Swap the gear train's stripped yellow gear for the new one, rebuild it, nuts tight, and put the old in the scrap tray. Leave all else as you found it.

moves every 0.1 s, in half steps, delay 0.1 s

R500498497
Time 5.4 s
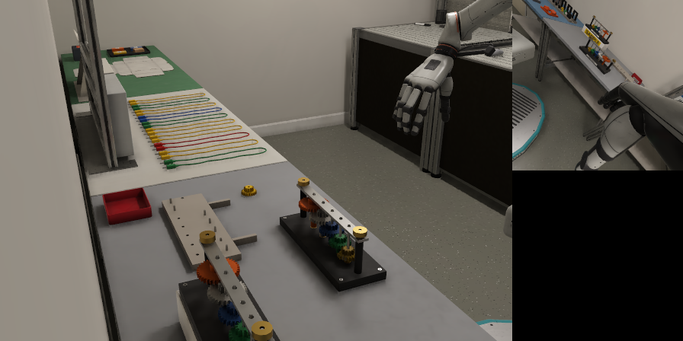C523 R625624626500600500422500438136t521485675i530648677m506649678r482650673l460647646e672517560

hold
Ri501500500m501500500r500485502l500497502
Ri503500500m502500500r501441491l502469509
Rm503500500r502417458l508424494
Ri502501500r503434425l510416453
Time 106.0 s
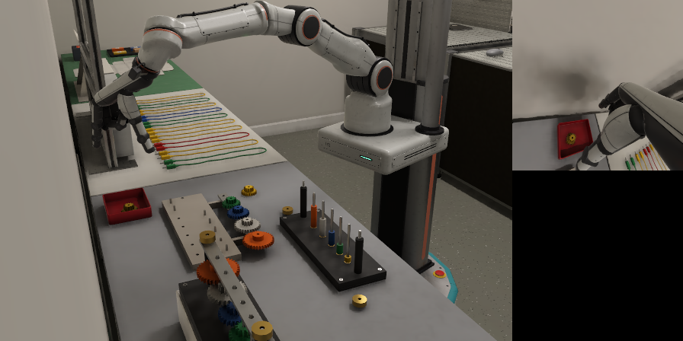C523 R415609564500600500404500529088t522491677i522638679m509562605r486557593l470555585e531547623

R541506516500476500500t500502500i500500499m500500501r500500501l501500500
R547514518500474500500i500499499r500500501l500500501
R550516518500474500500t500503499i500500499
R551518516498474499500t500502499i500497499
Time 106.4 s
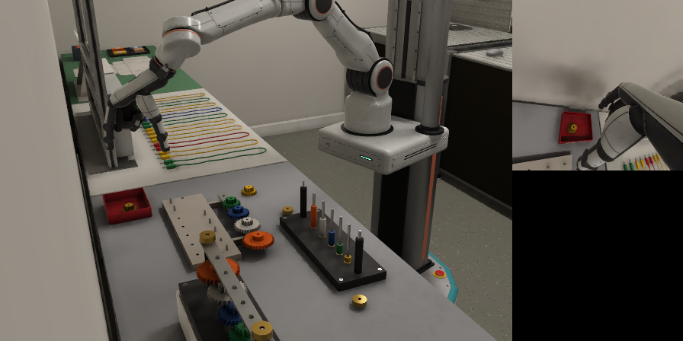C523 R425612567500600501401499510084t522495677i522637678m509562605r486557594l470556585e540532631

R550518515498474499500t500504500i500496500
R549518517498476499500t500504500i500496500
R550516518498476499500t500504500i500495500
R547516518498474499500t500503500
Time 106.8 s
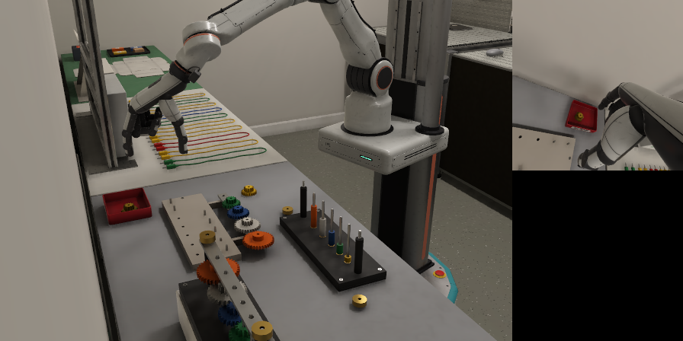C523 R436616570499600500400499490075t522500677i522631678m509562606r486557594l469556585e549524638

R549516517498474499500t500503500i500496500
R549518517498474499500t499504500i499496500
R549518517500474500500t500506500i500495500
R549518517501474498500t500503500i500495500
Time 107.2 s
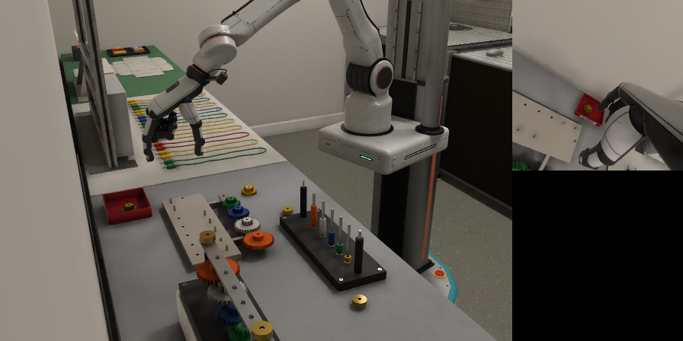C523 R446621573499600500405499470068t521505677i521625678m509562606r486557594l469556585e555518645

R549516517500474497500t500505500i500495500
R549518517500474497500i500496500
R549518517500474497500t500505500i500495500
R550518515500474497500
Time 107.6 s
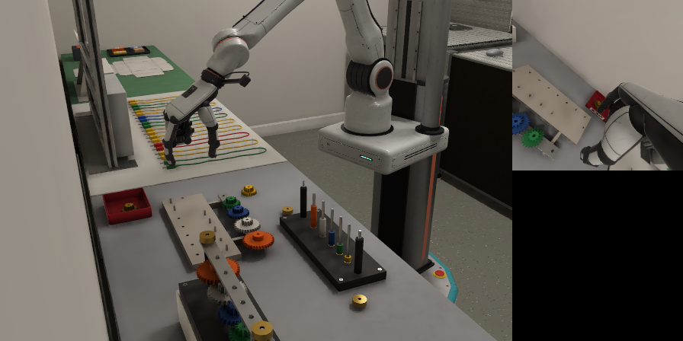C523 R457625577499600501413500451060t522510677i521619678m509562606r486557594l469556585e561515650

R549518517498474499500t500505500i500495500
R549518517498474499500
R549518517500474497500t500505500i500495498
R547518515500474497500
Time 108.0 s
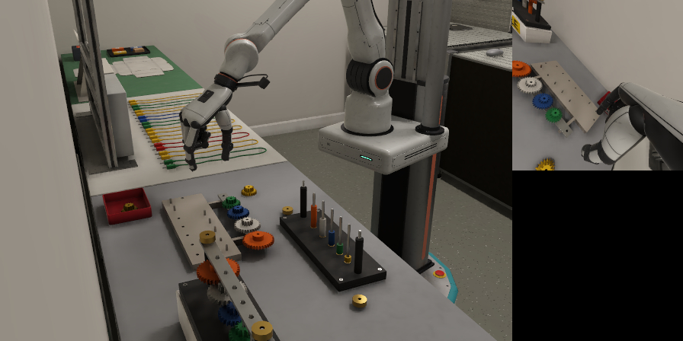C523 R467629580499600501424499434052t522515677i521613678m509562606r486557594l469556585e565513654

R550518515500474497500t500505499i500496493
R550518515498474496500
R550518515498472496500t500504497i500496491
R547518515500472497500t500504493
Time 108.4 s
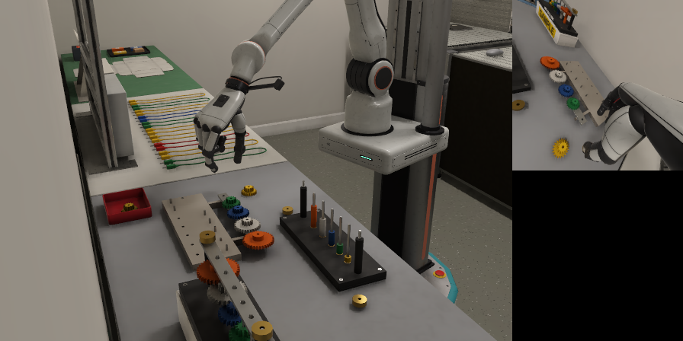C523 R478634583499600500440500420043t522521675i522608669m509562606r486557594l469556585e568511657

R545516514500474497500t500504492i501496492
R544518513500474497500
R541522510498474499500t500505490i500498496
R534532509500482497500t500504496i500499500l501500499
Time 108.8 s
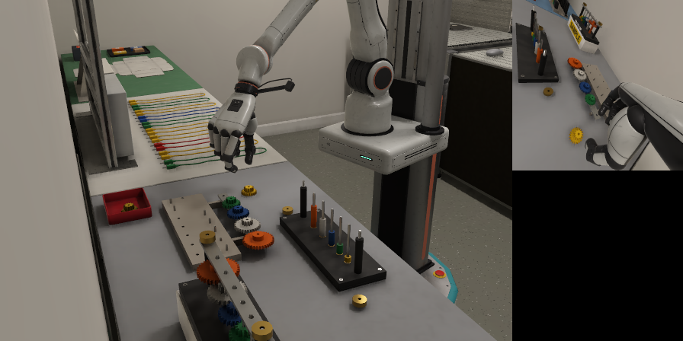C523 R487637586499600501455500411036t522525667i522604661m509562606r486557594l469556585e570511658

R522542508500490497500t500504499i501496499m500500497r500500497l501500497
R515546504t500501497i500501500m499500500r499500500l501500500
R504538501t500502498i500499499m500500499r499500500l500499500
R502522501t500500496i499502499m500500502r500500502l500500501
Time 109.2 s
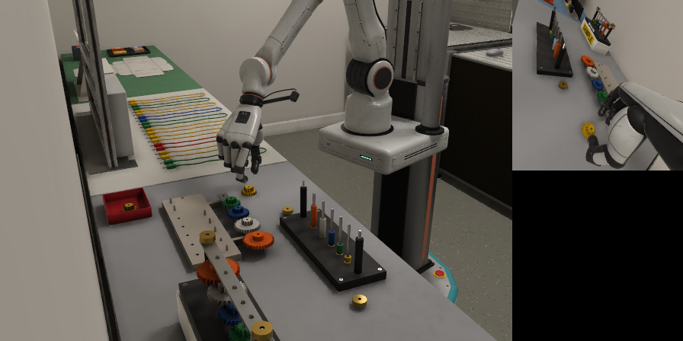C523 R491648587500600500461500408031t522530661i523602660m508562605r485557593l470555584e565512656

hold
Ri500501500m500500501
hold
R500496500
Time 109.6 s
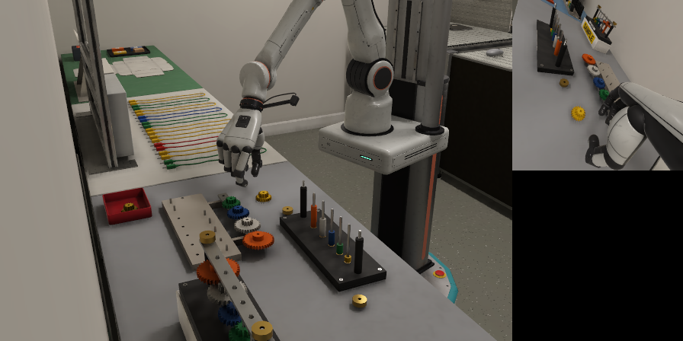C523 R491648587500600500461500408031t522530659i523603660m509562606r486557594l470556584e565513656

R500482500
R504466498
R518456484
R535458469
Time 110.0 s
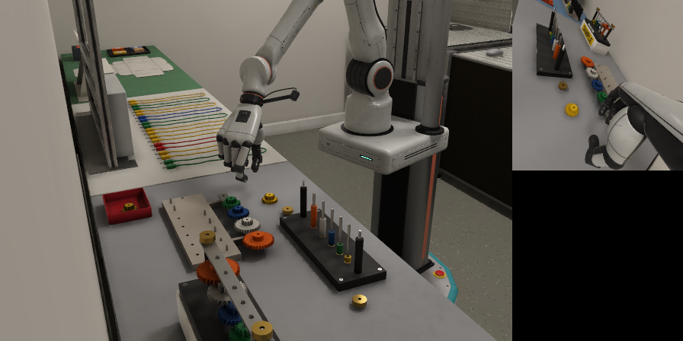C523 R492642585500600500461500408031t522530659i523603660m509562606r486557594l470556584e569511657

R545490461
R540526463
R525542476
R508536494
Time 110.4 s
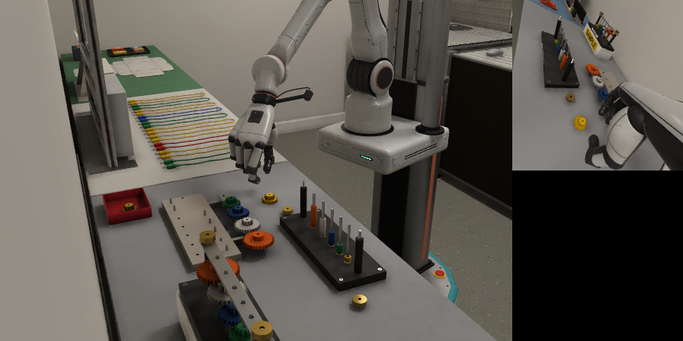C523 R500644578500600501461501408031t522530659i523603660m509562606r486557594l470556584e572511657

R502520501
R500506503
hold
hold
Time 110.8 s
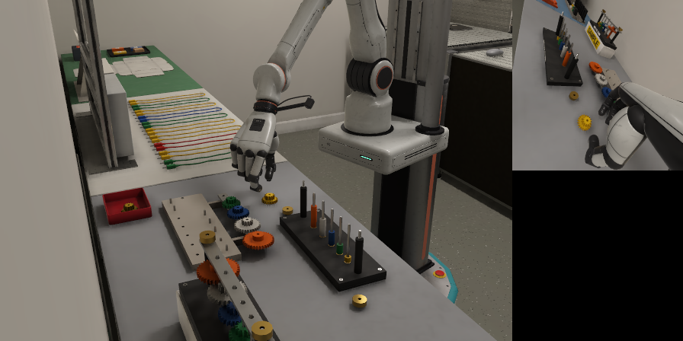C523 R500648578500600500461500408031t522530659i523603660m509562606r486557594l470556584e569512654

R500486500
R503470500
R508456494
R516458487
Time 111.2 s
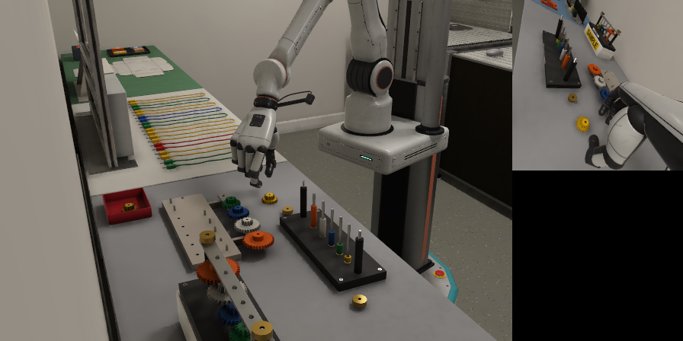C523 R501643577500600500461500408031t522530659i523603660m509562606r486557594l470556584e572511657

R518492484
R517532486
R512544492
R504532498
